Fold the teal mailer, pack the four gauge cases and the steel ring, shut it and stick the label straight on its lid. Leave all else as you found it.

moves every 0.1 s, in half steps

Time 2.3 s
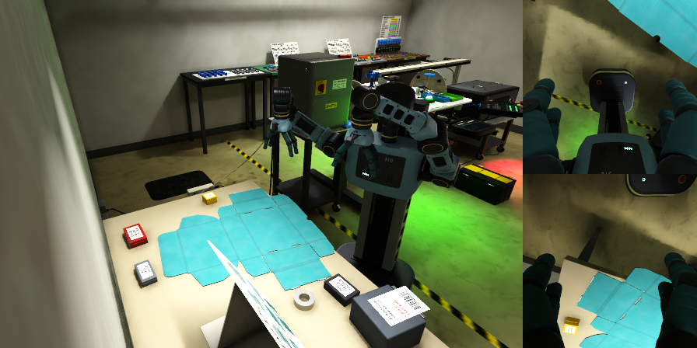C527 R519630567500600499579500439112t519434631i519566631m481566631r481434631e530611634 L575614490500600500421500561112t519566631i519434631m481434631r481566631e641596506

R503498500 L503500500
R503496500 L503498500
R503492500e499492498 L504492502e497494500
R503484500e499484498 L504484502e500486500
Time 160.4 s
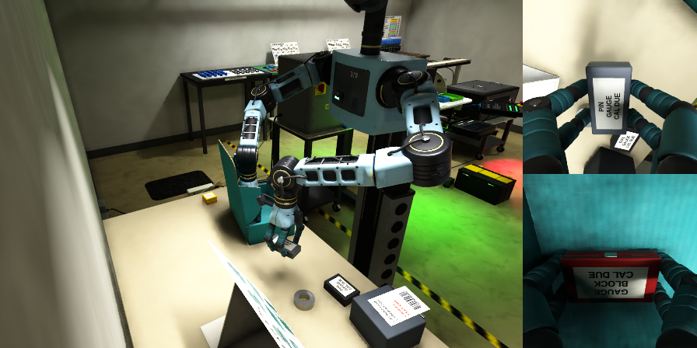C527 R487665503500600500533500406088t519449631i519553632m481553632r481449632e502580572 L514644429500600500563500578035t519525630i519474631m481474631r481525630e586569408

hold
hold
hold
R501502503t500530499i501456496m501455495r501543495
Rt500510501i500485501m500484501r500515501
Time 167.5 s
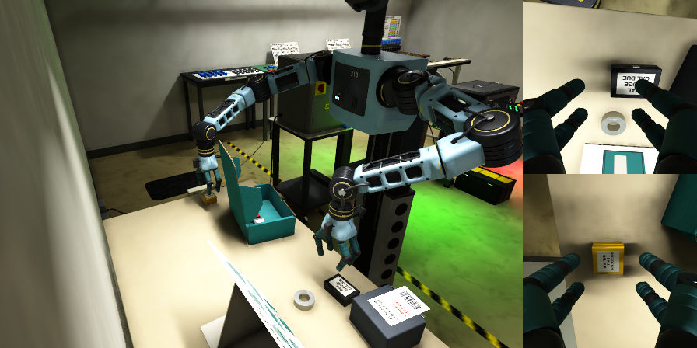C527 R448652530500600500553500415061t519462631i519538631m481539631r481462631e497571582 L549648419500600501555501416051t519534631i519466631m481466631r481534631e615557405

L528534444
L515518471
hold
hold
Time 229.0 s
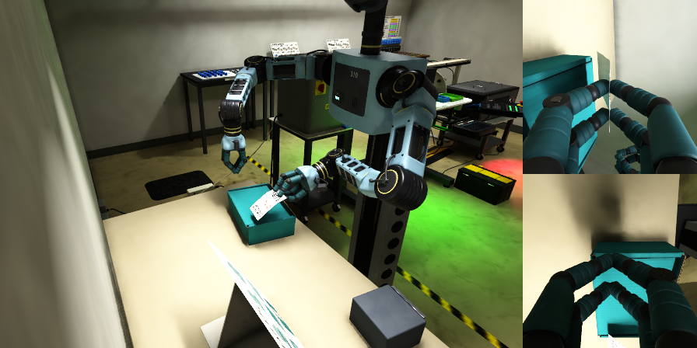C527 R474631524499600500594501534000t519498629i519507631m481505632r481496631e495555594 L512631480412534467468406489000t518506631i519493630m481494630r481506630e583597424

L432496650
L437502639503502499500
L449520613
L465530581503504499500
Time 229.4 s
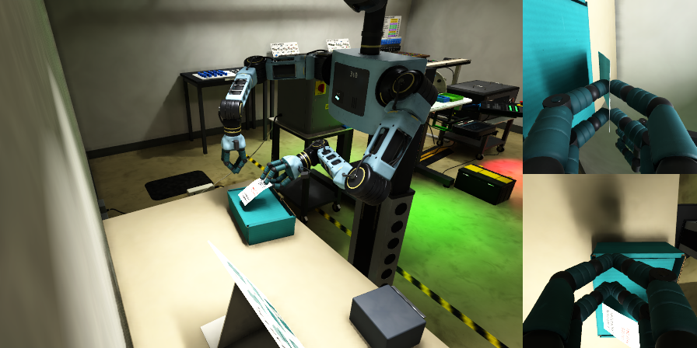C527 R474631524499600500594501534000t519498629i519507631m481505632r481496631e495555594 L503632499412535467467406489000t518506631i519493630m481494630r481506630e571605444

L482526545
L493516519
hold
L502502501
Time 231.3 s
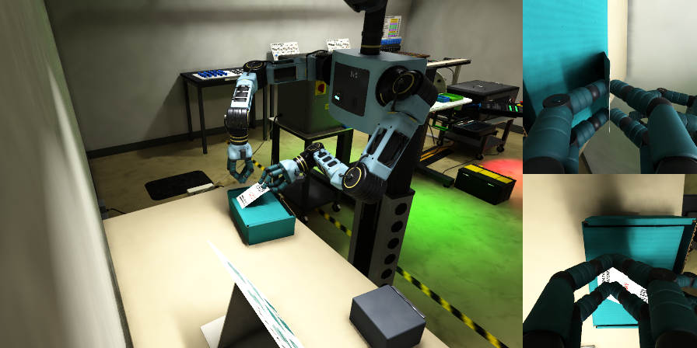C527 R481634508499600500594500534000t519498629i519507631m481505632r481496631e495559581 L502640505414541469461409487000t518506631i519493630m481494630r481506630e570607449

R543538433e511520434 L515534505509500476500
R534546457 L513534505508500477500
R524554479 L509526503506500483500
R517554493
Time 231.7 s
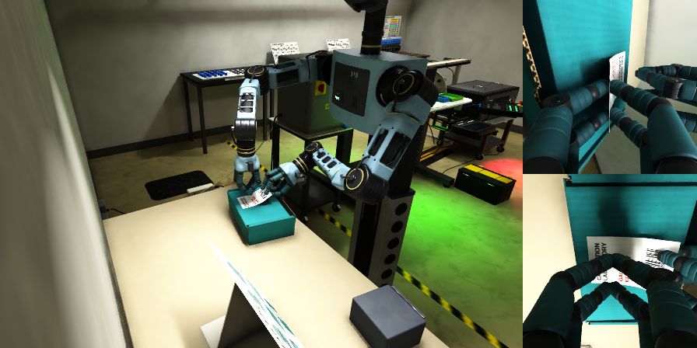C527 R486640500499600500594500534000t519498629i519507631m481505632r481496631e496562571 L504645505419551471452414484000t518506631i519493630m481494630r481506630e571608449

R511546500
R508536503
R504526501
R502522501
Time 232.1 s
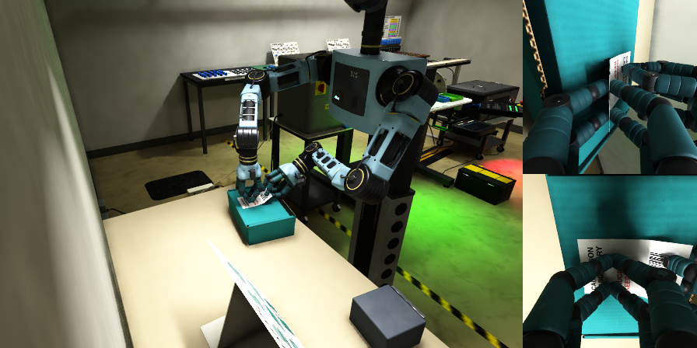C527 R488647499499600500594501534000t519498629i519507631m481505632r481496631e497566570 L504646505421554471449416483000t518506631i519493630m481494630r481506630e572608449

R502518501
R501516503
Rm500458461
R497514501
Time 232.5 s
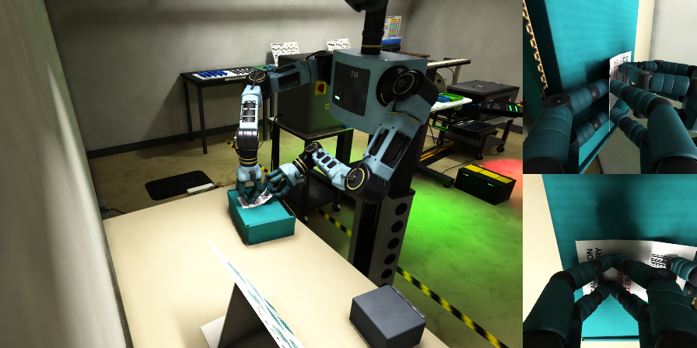C527 R488648499499600500594501534000t519498630i519507631m481505631r481496631e498566570 L504646505421554471449416483000t518506631i519493630m481493630r481506630e572608449

R490514499500500500500
R482514496
R477514494
R473514492t500527481i500461467m500458464r500540465
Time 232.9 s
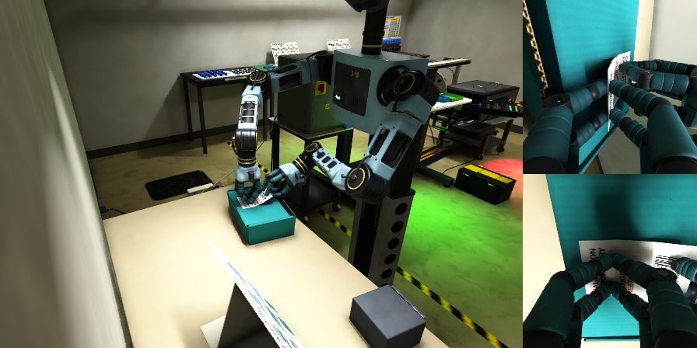C527 R487648499500600500594500534000t519498630i519507631m481506632r481497630e498567569 L504646505421554471449416483000t518506631i519493631m481493631r481506630e571608449

R475514493t500524484i500465472m500461469r500535471
Rt500521487i500469478m500463474r500529477
Rt500517490i500474483m500466479r500522484
Rt500514493i500479488m500469484r500513492
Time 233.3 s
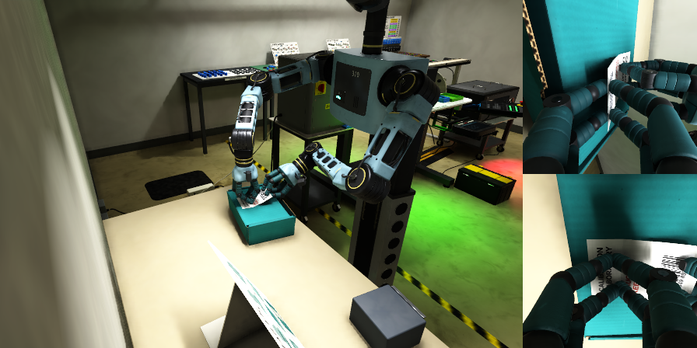C527 R485648498501600499594499535000t519498630i519507631m481512633r481505626e498567568 L504646505421553471449415483000t518506631i519493631m481493631r481506631e571608449

R490516499t500510496i500484493m500474489r500507497
Rt500506498i500491496m500480493r500501500
Rt500505498i500492496m500482493r500500501
hold
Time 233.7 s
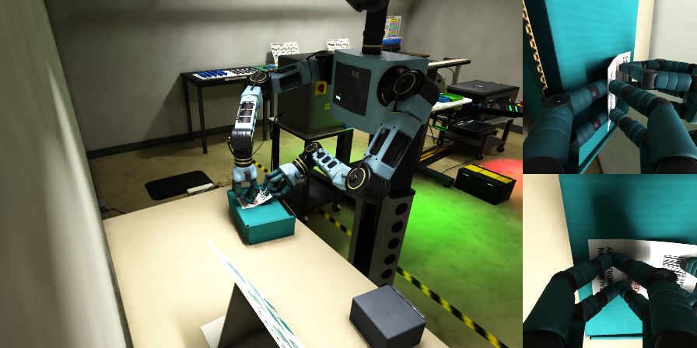C527 R484648498501600499594499535000t519497631i519509631m481514634r481503628e498567568 L504646505421553471449416483000t518506631i519493631m481493631r481506631e571608449

Ri500491496m500481493r500501500
hold
hold
hold
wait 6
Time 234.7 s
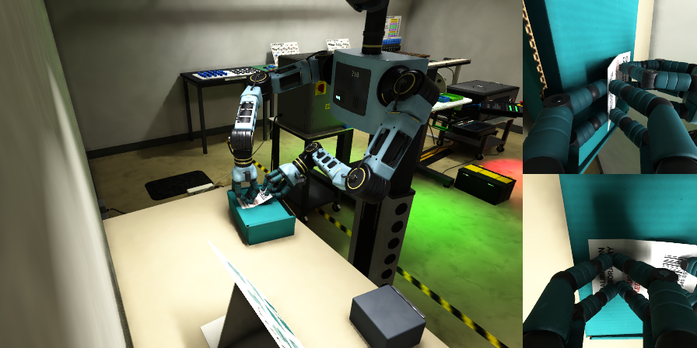C527 R484648498501600499594499535000t519497631i519509631m481514633r481502628e498567568 L504646505421554471449416483000t518506631i519493631m481493631r481506631e571608449

hold
hold
hold
hold
Rr500502499
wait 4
R490516499 Li500507497m500506498r500495498
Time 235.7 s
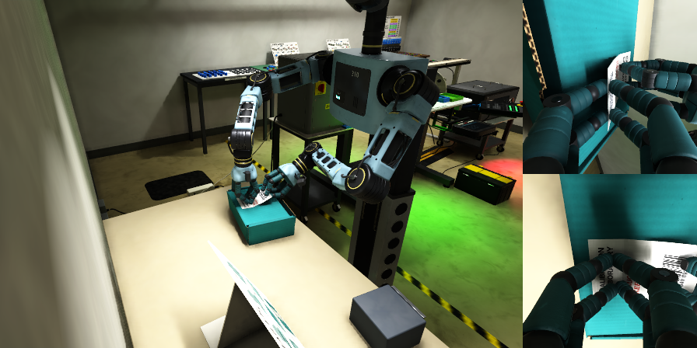C527 R484648498501600499594499535000t519497631i519509631m481513633r481502628e498567568 L504646505421554471449416483000t518506631i519493631m481493631r481506631e571608449

R484514496 L505498504t500498499i500503499m500502499r500498499
R480514495 L507496505t500501500i500499500m500499500r500501500
R479514494 L509494505t500503500i500497500m500497500r500503500
R479514494 L509494505t500506500i500496499m500495500r500505500
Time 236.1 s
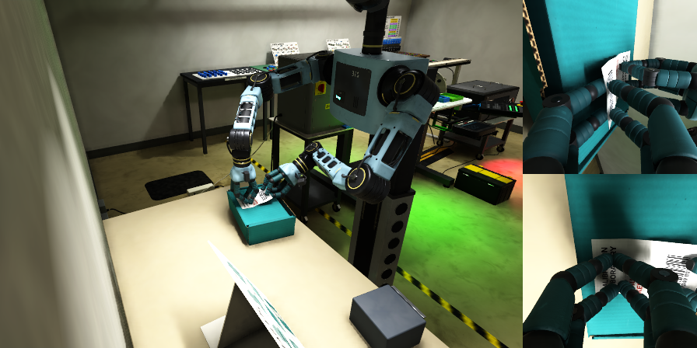C527 R483648497502600499594499535000t519497631i519509631m481517634r481503628e498567567 L504646506420553472449415483000t518507631i519490632m481492631r481508631e571608449

R479514494 L511492504t500508500i500493499m500493500r500507500
L513492505i500494498m500495500
L515492505i500495498
L517492506i500497497
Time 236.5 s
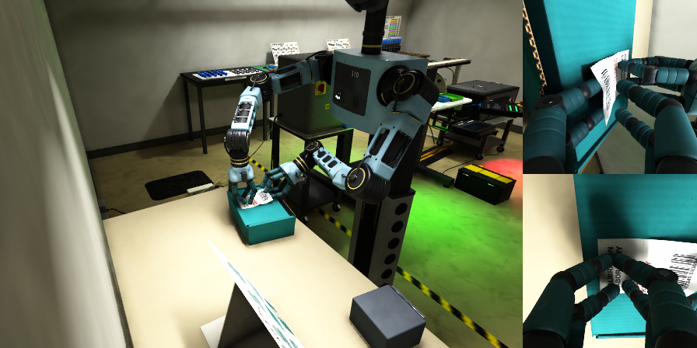C527 R482648497502600499594498535000t519497631i519509631m481522635r481504628e499567566 L505645506420553472449415483015t518514631i519483632m481486631r481514631e572608449

L519490507501498498500m500499500
R491516501 L523490508i500500497
L524488509i500501498
L515490505i500503500
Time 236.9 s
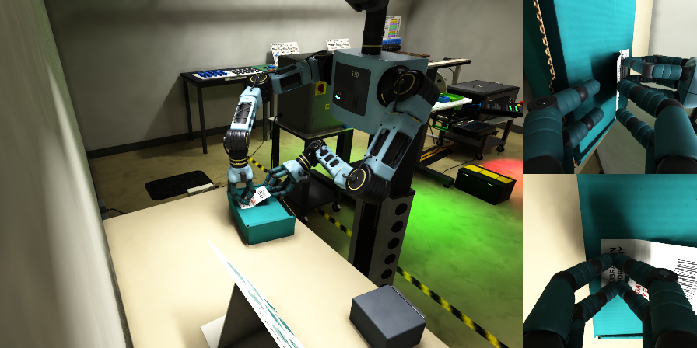C527 R481648497501600499594499535000t519497631i519509631m481512633r481502628e499568566 L508643507421554472449416483016t518515631i519482630m481485631r481515631e572608449

Ri500489495m500481493r500504498 L508494503i500503501
Rt500506497i500488495m500480492r500506497 L504496501
Rt500507496i500486494m500479491r500508496 Li500501501
Rt500508495i500485493m500478490r500509495
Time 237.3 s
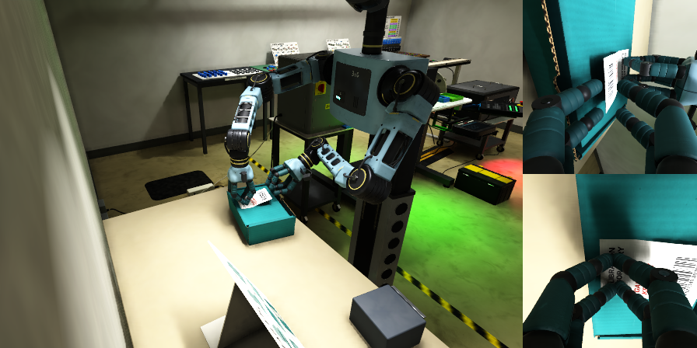C527 R481648497501600499594500535000t519497631i519508631m481512633r481501629e499568566 L509642507421554471449416482014t518515631i519485631m481485631r481515631e572609449

Rt500509495i500484492m500476489r500510494
Rt500510495i500483491m500475488r500511494
Rt500511495i500482491m500474488r500512494
Rt500511494i500481490m500473487r500513493
Rt500512494i500480489m500472486r500514492
Rt500513493i500478488m500470485r500515491 L496502499
Ri500477488m500469484r500516490 L494502500
Rt500514492i500476486m500468482r500517489
Rt500515491i500475485m500467481r500518488
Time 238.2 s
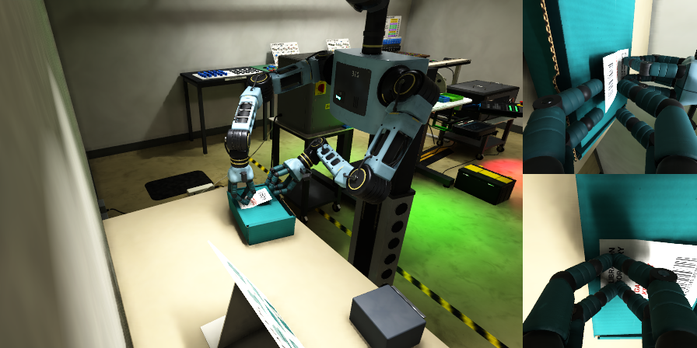C527 R481648497501600499594500535000t519497630i519508631m481511633r481502628e499568566 L509642507421554471449416482014t518515631i519485631m481485631r481515631e572609450

Rt500516491i500474485m500466481r500519488 L496502499
Ri500473484m500465480r500520487
Rt500517490i500472483m500464479r500520486
Rt500518489i500471481m500463477r500521485
R496514501m500462476r500522484 L506496489
R497514501t500519488i500469479m500461475r500523483 L524486468501500498500
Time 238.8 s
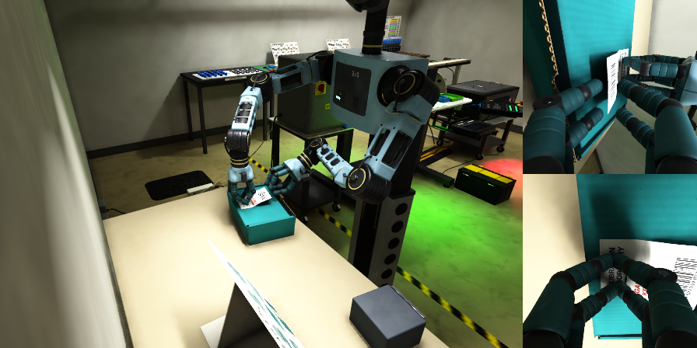C527 R481648497500600499594500535000t519498630i519508631m481511633r481503628e499568566 L508642507421554471449416482014t518515631i519485631m481485631r481515631e572608449

R501514503m500461474r500524482 L542480441502500494500
R509514505t500520487i500468477m500460473r500525481 L551482406504500489500
R518516509t500521486i500467476m500459471r500525480 L551486376505500485500
R528516512i500466475m500459471r500526479e497496509 L548488360507498481500
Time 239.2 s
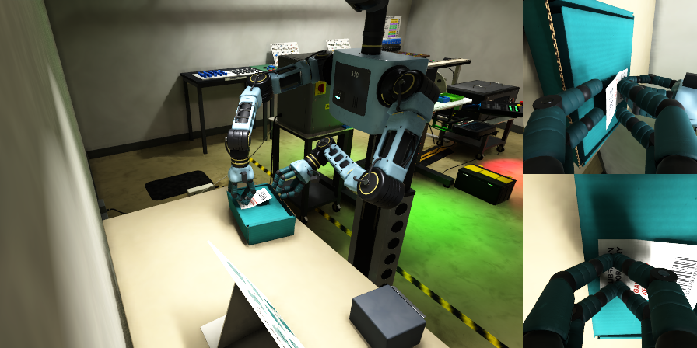C527 R481648497500600499594500534000t519498630i519508631m481510633r481502628e498567567 L514640498423557472446418482014t518515631i519485631m481485631r481515631e579605437

R539516516t500522485i500465474m500459470r500528477 L544488352507498479500
R548516519i500464473m500460469r500531476 L537486350507498475500
R551514523t500523484i500463472m500459468r500532475 L529484347509498469500
R553514523t500524484i500463471m500459467r500533474 L519480345510498465500
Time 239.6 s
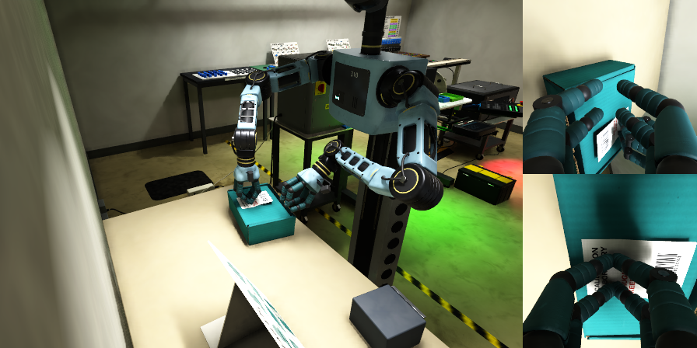C527 R486648498499600498594501534000t519498629i519508631m481507632r481500628e497566570 L520639475430567475436426478014t518515631i519485631m481485631r481515631e591591417

R555516524t500522486i500466475m500461471r500530478 L511480364511498468500
R559514525t500519488i500469478m500464475r500527481 L505482408510498478500
R561516526t500521487i500468477m500463473r500528480 L504488453
R562516529i500467477m500462473r500529479 L504494484502500494500
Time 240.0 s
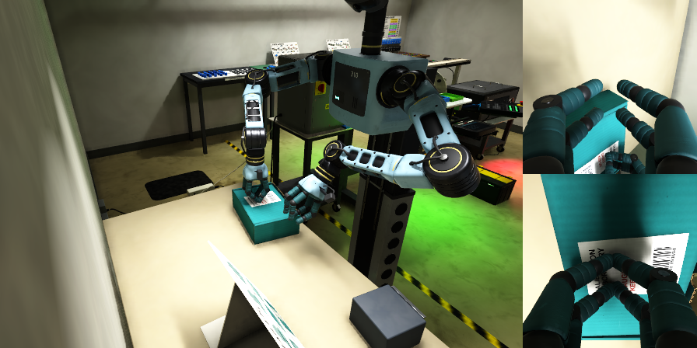C527 R493648501499600498594502534000t519498630i519507631m481507632r481499628e497566573 L522637455442579479426438474014t518515631i519485631m481485631r481515631e601576408

R560516528t500522486i500466476m500462472r500530478
R556518527t500523485i500465474m500461470r500531476
R553518523t500524484i500464473m500460469r500532475
R548518521i500464472m500460468r500533474
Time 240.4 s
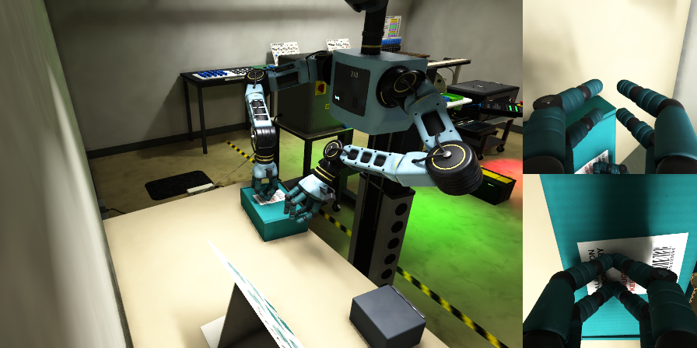C527 R502648504499600498594502534000t519498630i519507631m481507632r481499628e496566576 L523636454443580479425439474014t518515631i519485631m481485631r481515631e601575408

R542518519t500525483i500463471m500459467r500533473
R533518516t500526482i500462470m500458466r500534472
R521516514i500462469m500458464r500535471 L501498503
R513508511t500527481i500461468m500457463r500535470e500498494
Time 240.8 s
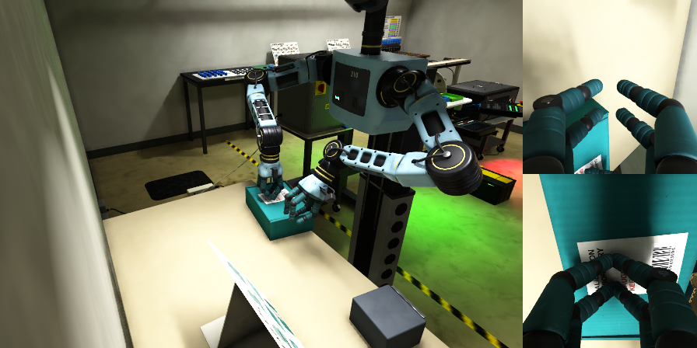C527 R506648505499600498594502534000t519498630i519507631m481507632r481499628e496566577 L523636454443580479425439474014t518515631i519485631m481485631r481515631e601575408

R502500511t500527480i500460466m500456462r500536469
R486492521t500528480i500459465m500456461r500537468
R471486539t500528479i500459464m500455459r500537467
R452486557m500454458r500535468 L501498504
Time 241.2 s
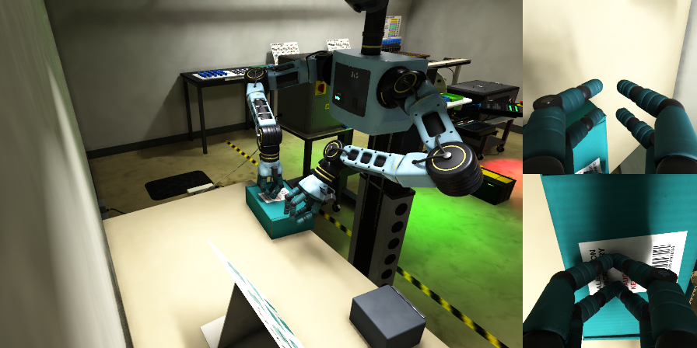C527 R505648507499600499594501534000t519499629i519507631m481508633r481501627e496564579 L523636453443580479425440474014t518515631i519485631m481485631r481515631e601575408

R443490569
R447502566
R458512553
R475518534
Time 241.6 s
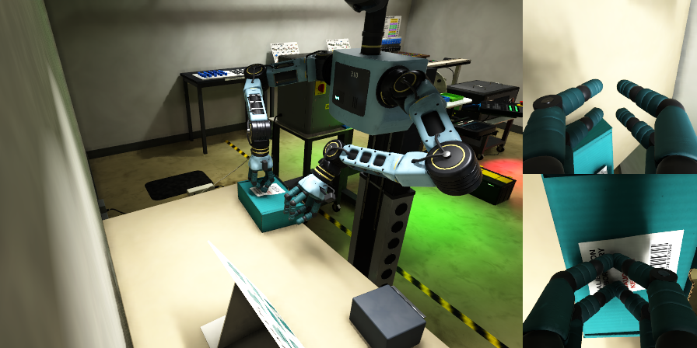C527 R497647517500600499594501534000t519499629i519507631m481508633r481501627e496563588 L522636454443580479425439474014t518515631i519485631m481485631r481515631e601575408

R489520517
R497520508
R504520508
R511522510r500535468
